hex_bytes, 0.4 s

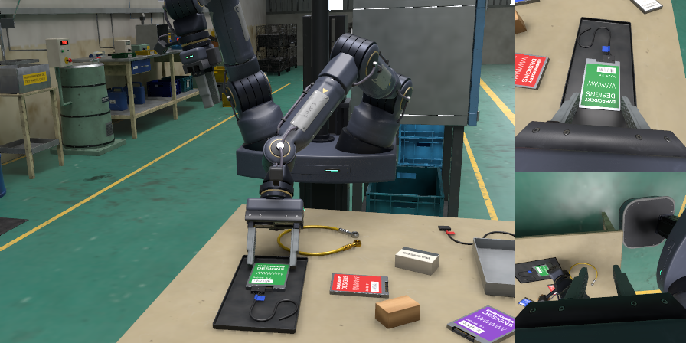R -110 185 1280, 23 97 -4, 24 -2 97, 42. L 15 451 984, -10 74 -66, -99 0 15, 70. Base. Camera 1249, -1 27 96, 100 3 0

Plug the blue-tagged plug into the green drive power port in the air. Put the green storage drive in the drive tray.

8008008008008008009EF8268057D68008008003D2800800800
